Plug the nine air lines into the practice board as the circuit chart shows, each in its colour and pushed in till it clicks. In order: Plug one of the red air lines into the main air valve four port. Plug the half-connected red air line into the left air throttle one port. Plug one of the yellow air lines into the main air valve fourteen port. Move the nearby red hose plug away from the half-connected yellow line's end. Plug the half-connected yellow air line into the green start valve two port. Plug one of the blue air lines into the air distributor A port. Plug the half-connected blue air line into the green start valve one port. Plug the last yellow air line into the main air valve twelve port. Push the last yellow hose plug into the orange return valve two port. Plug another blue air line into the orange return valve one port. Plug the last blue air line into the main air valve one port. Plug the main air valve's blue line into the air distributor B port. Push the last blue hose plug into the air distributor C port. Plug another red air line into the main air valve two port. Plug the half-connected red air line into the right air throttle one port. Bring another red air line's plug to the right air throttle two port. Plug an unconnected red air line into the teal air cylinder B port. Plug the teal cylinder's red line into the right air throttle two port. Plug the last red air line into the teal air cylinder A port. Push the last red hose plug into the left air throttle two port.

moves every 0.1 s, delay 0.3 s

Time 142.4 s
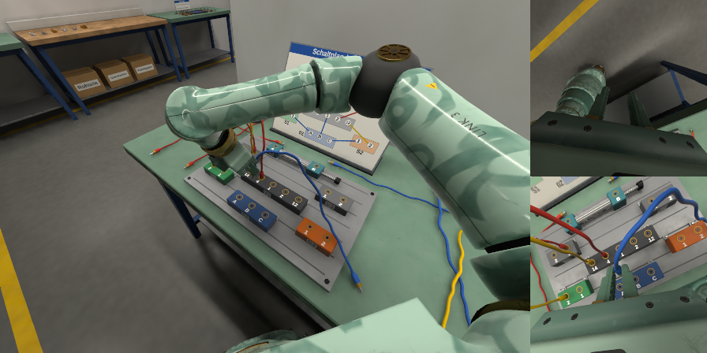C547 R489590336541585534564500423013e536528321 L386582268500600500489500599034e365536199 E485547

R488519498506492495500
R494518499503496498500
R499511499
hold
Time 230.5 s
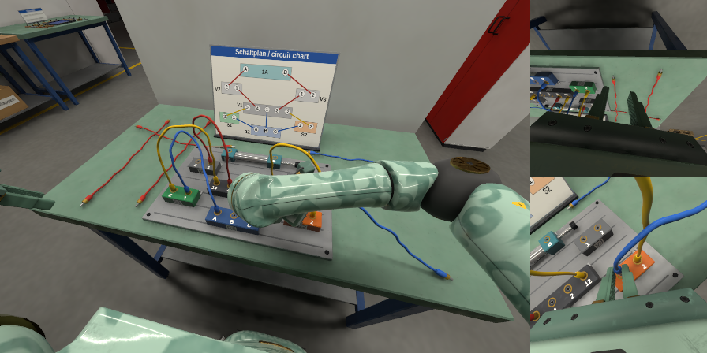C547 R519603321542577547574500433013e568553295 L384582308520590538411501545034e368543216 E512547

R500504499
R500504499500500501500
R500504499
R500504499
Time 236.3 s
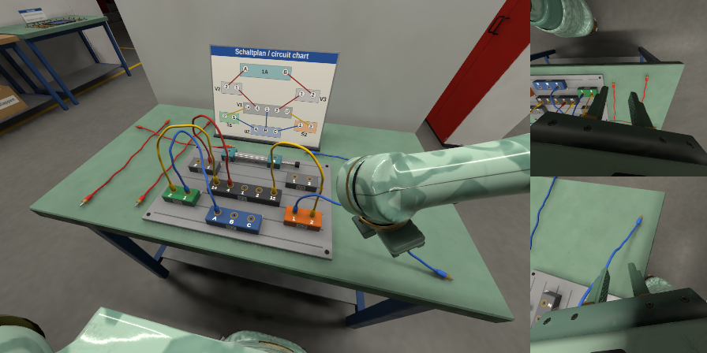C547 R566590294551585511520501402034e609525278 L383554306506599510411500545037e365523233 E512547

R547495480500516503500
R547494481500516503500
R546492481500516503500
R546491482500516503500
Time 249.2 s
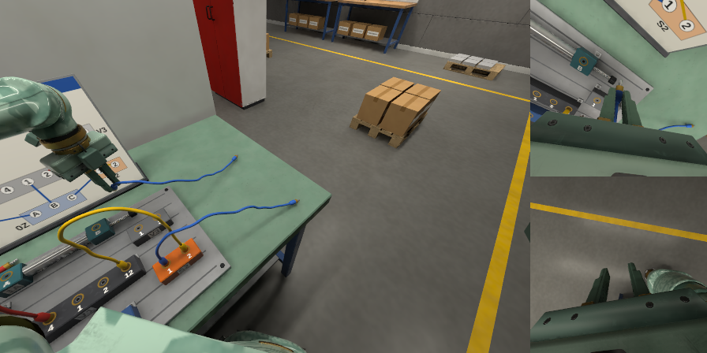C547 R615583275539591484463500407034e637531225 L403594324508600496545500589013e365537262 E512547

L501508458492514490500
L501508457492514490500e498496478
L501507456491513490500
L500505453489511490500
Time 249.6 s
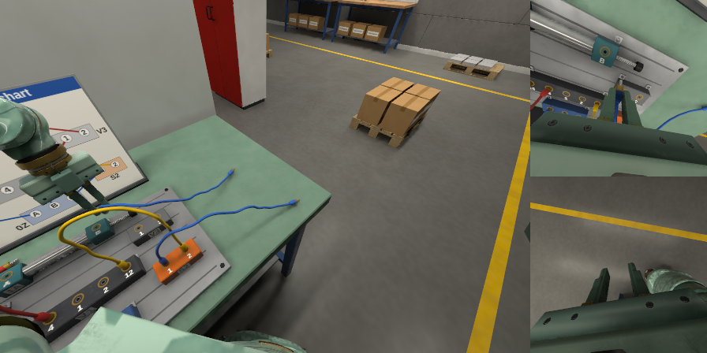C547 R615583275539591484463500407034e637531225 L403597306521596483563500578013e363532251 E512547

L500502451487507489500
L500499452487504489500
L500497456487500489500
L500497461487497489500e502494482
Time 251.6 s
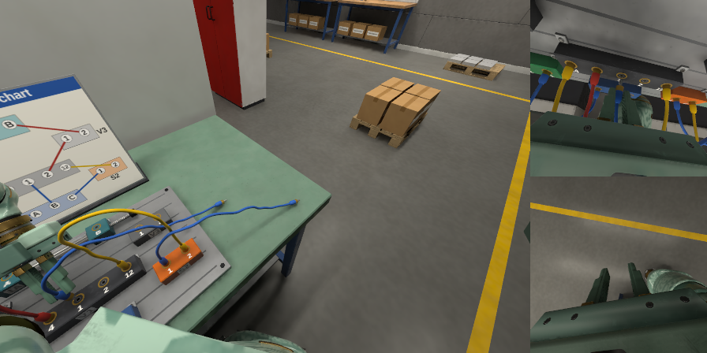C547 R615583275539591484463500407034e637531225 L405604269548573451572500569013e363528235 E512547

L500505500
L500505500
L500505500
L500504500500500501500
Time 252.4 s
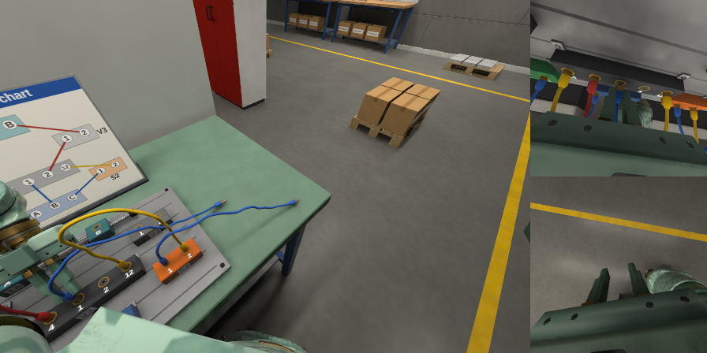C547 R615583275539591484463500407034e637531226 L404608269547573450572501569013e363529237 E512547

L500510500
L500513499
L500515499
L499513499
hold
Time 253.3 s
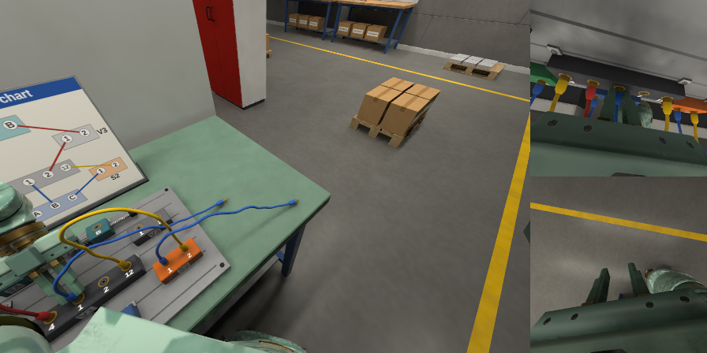C547 R615583275539591485463500407034e637532226 L404610269548571449572500569013e362531240 E512547

L500499499
hold
hold
L500499500500500500514
hold
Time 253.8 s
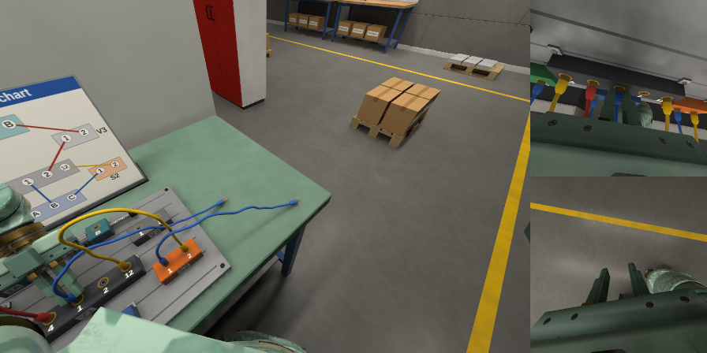C547 R615583275539591484463500407034e637531225 L405610269548573450572500569013e363530238 E512547

hold
hold
L496496503
L491489509
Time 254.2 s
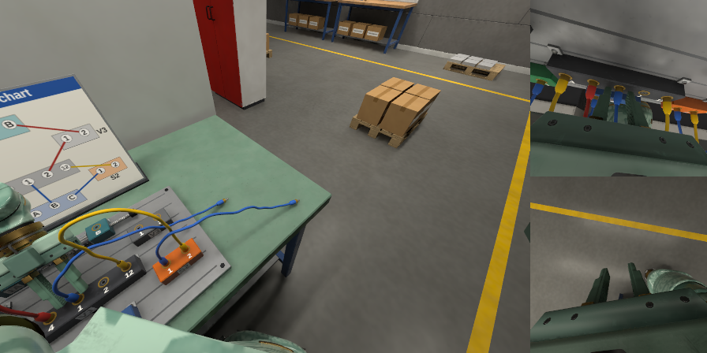C547 R615583275539591484463500407034e637531225 L405610269548573450572500569027e363530238 E512547

L487483514501500501500
L485479517503500502500
L485476518506500505500e501498493
L488474518509500509500
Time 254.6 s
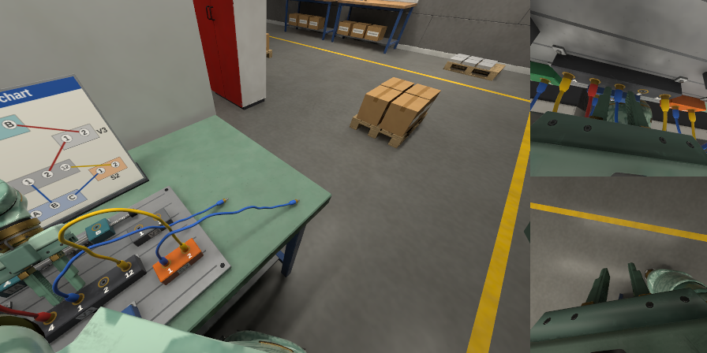C547 R615583275539591484463500407034e637531225 L402607272547573451572501569027e363529238 E512547

L490472518512500511500
L491471518513499512500
L491470521512499512507
L490468524512498512500
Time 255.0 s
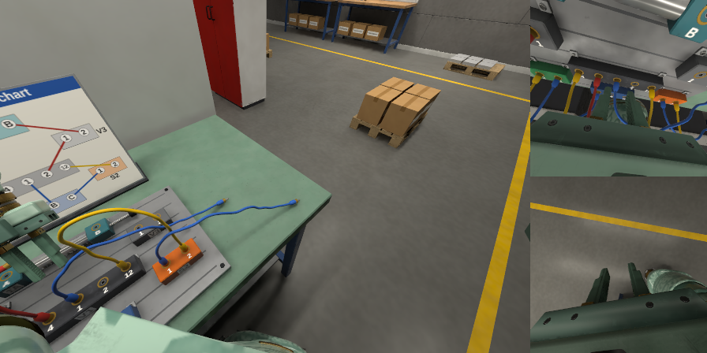C547 R615582275539591484463500407034e637531225 L396595280539583459572500570027e364526234 E512547

L489465527512498512500
L489462527512499511500e499499505
L488460527512500511500e499499509
L486459527512501511500
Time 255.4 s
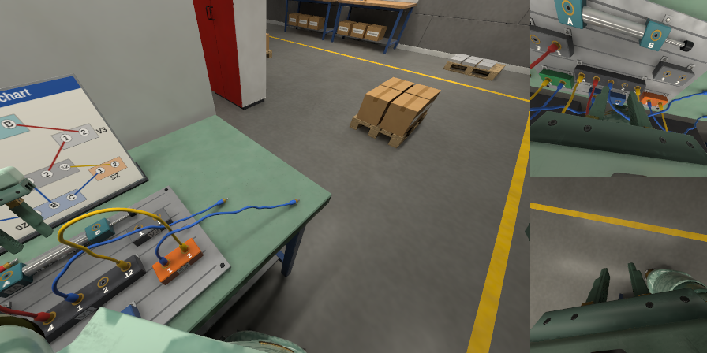C547 R615583275539591484463500407034e637531225 L391581290522595477570500571034e365523232 E512547

L489464523510502510500
L491472517507502507500
L494483510504501504500
L498494504502501502500
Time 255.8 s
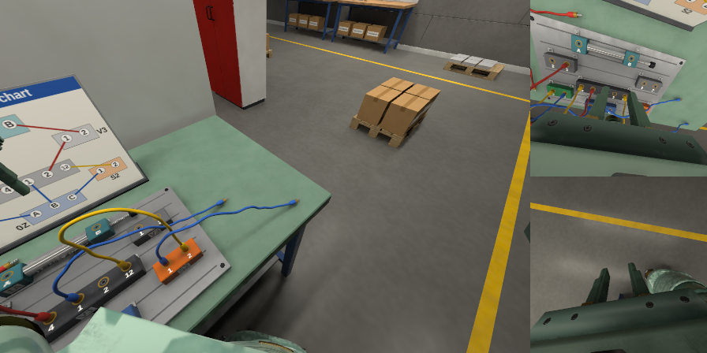C547 R615583275539591484463500407034e637531225 L385564302505600495571500571034e364522236 E512547

hold
hold
hold
hold
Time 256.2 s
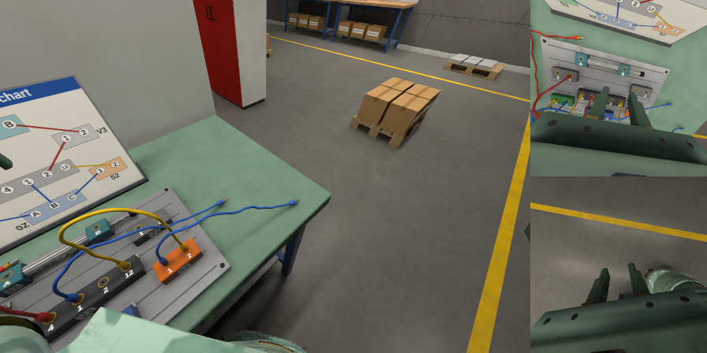C547 R615583275539591484463500407034e637531225 L383558305499600501572500569034e365521238 E512547

B500500502
B500499509
B500498518
L500499499 B500498528
B499497537
B499496546
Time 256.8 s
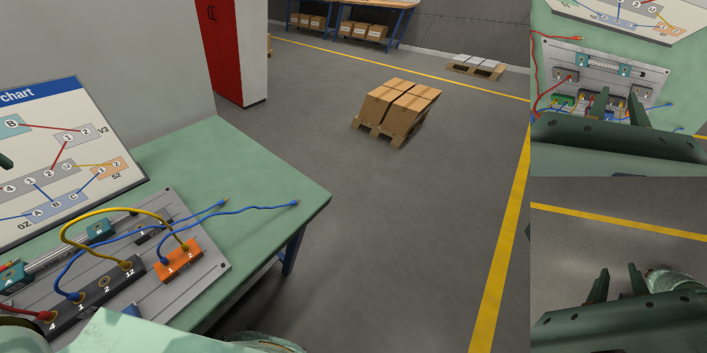C547 R615583275539591484463500407034e637531227 L383558305499600500572500569034e364521237 E512547

B500495554
B500495560
B499494566
B499494570
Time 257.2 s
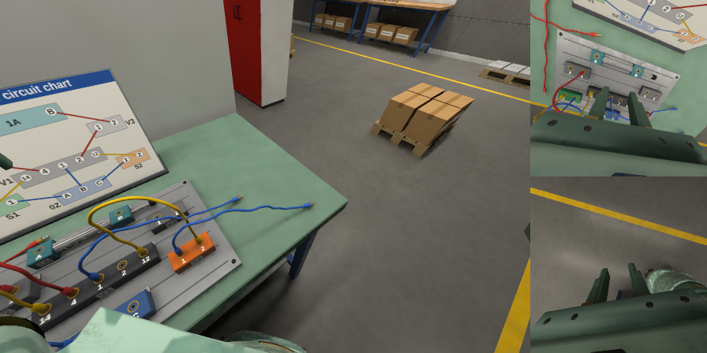C547 R615583275539591484463500407034e637531229 L383558305499600500572500569034e364521235 E512547

B500494575
B500493577
L500500501 B500493579
B499493579
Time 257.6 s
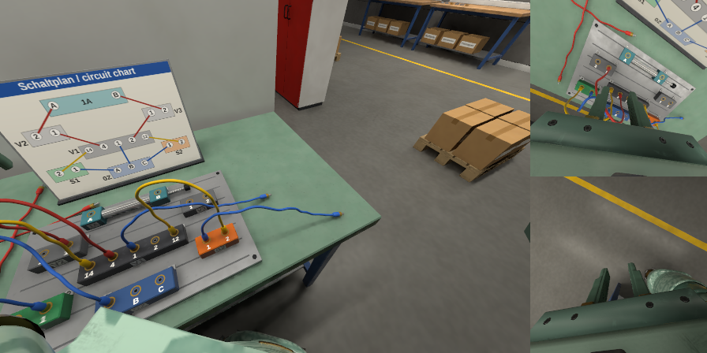C547 R615583275539591484463500407034e637531230 L383558305499600501572500569034e364521234 E512547

B499493578
B500494575
B500494571
B499494567
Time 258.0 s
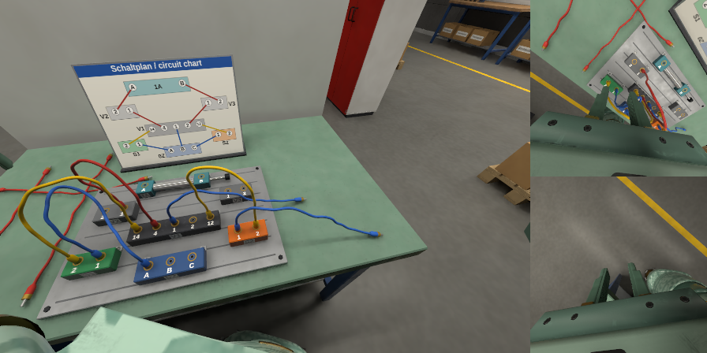C547 R615583275539591484463500407034e637531229 L383558305500600500572500569034e364521234 E512547

B499495562
B500495555
B500496548
B500497539
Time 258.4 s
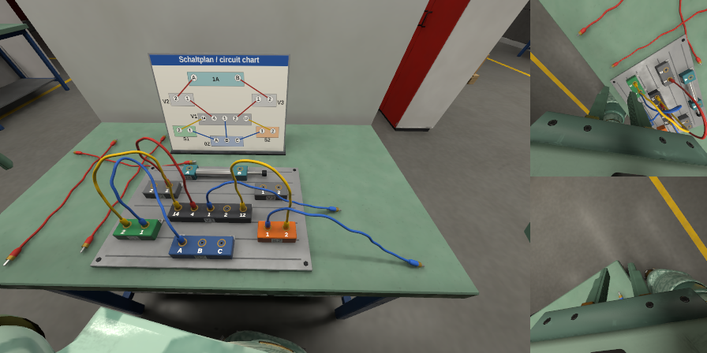C547 R615583275539591484463500407034e637531228 L383558305500600500572500569034e364521235 E512547

B500497530
B500498521
B499499512
hold
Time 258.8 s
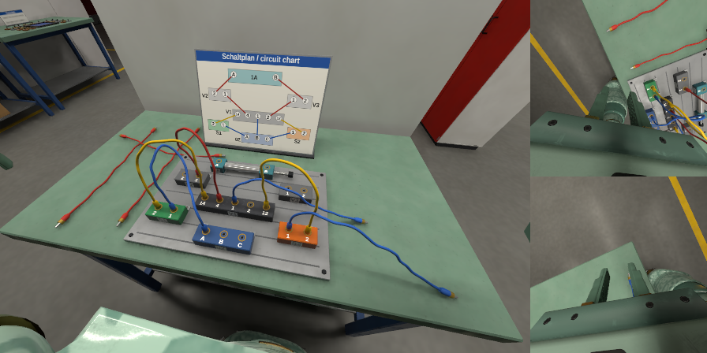C547 R615583275539591484463500407034e637531227 L383558305500600501572500569034e364521236 E512547

hold
hold
hold
R497501502501505501500
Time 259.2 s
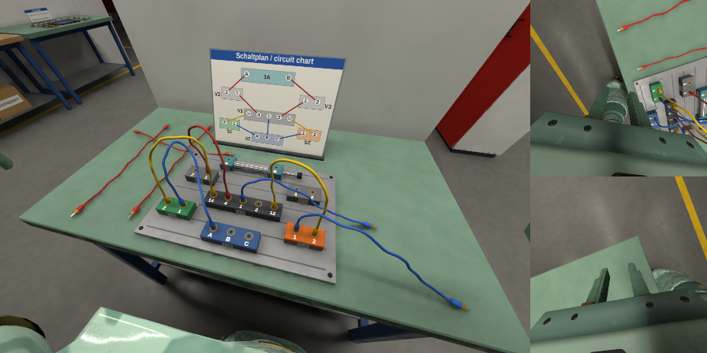C547 R615583275539591484463500407034e637531225 L383558305500600501572500569034e365521238 E512547

R493503504501511503500
R491504506502515504500
R490505508503517505500
R490505508503517505500
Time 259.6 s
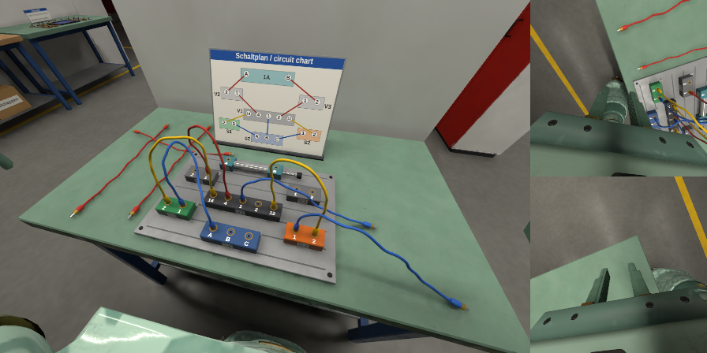C547 R614583276537591483458500409034e637531227 L383558305499600500572500569034e364521238 E512547

R490505507503517504500
R489504508504517504500
R489504509505517504500
R490504509505518504500
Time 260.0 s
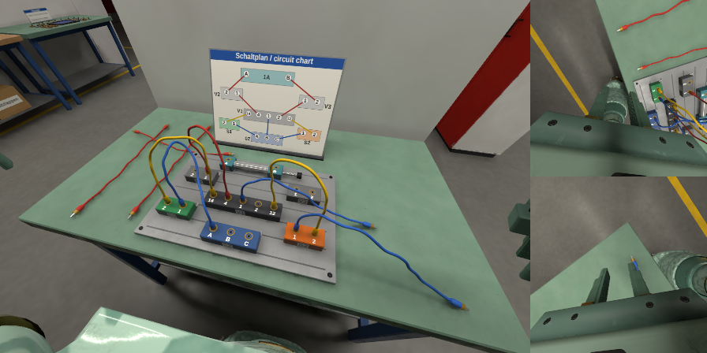C547 R609586279525594478436500423034e636530231 L383558305499600500572500569034e364521238 E512547

R490504509504518503500
R489504509504517503500
R489504509505517503500
R490504509506517502500
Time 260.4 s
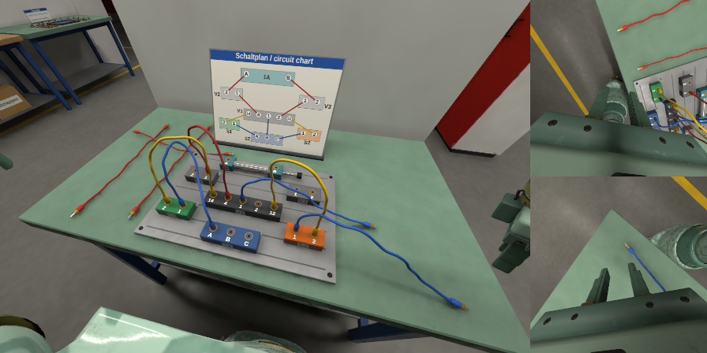C547 R605588283514597479417500443034e636530234 L383558305499600500572500569034e364521238 E512547

R490503509506517502500
R490503510505517502500
R491503510505518501500
R491503510506518501500
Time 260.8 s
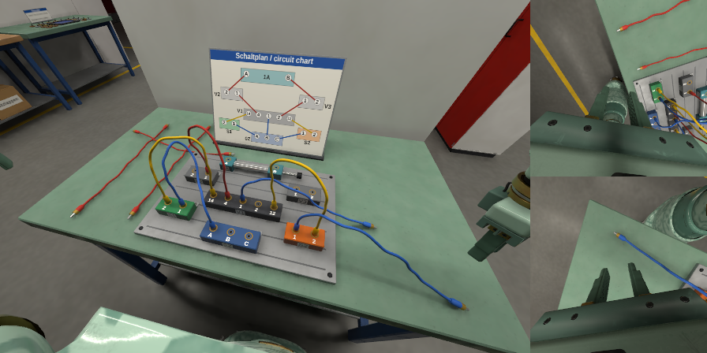C547 R600590287506599484406500467034e636531235 L383558305499600500572500569034e364521238 E512547

R490502510506517501500
R490502510505517500500e499496505
R491502510505517500500
R491502511506517499500
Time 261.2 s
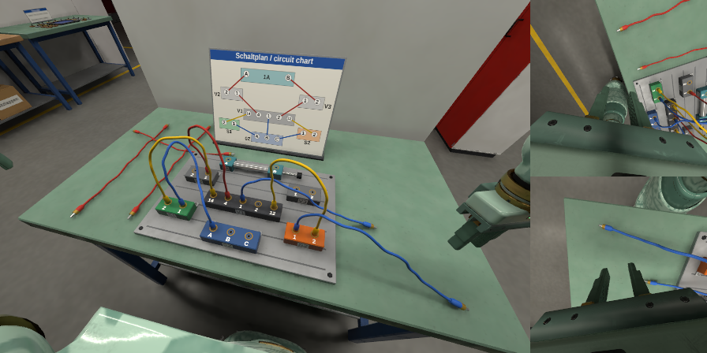C547 R595591292500600491400500494034e635531236 L383558305499600500572500569034e364521238 E512547

R491502510506517499500
R492502510506517499500
R492502510505518498500
R492502510505518498500
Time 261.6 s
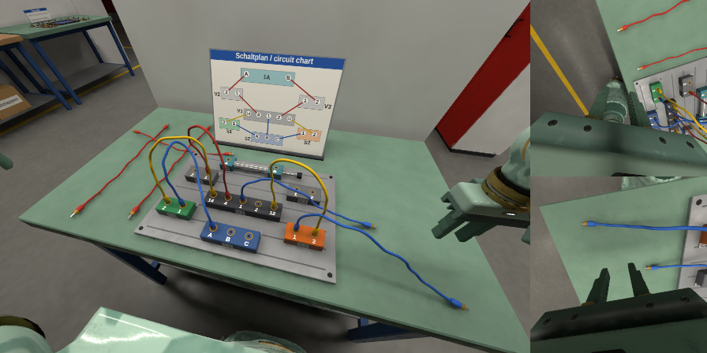C547 R591592297500600499402500521034e634530239 L383558305499600500572500569034e364521238 E512547

R492502510505517498500
R492502510505517497500
R493502509505517497500
R493503509504517497500
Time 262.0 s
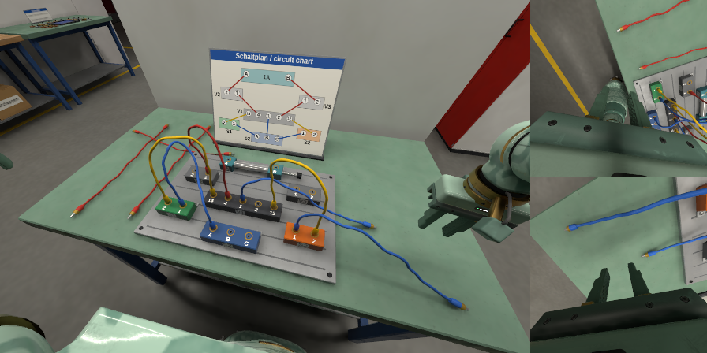C547 R587593301504600507412500547034e633529244 L383558305499600500572500569034e365521238 E512547

R493503509504518496500
R493503509504518496500e489490520
R493503509504517496500
R493503509503517495500
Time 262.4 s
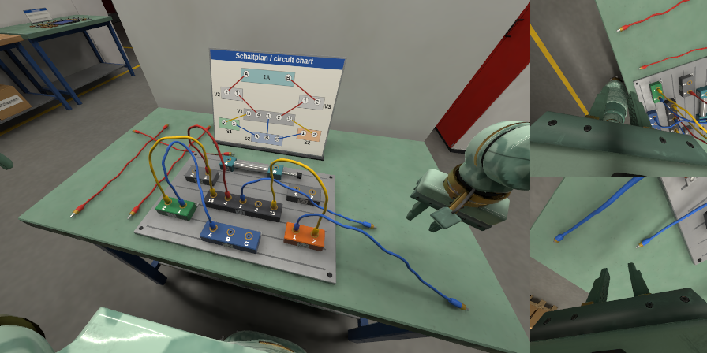C547 R584595306511599512427500568034e630527251 L383558305499600500572500569034e364521238 E512547

R493504508503518495500
R493504508503518495500
R493505508503517495500
R493505507502517495500
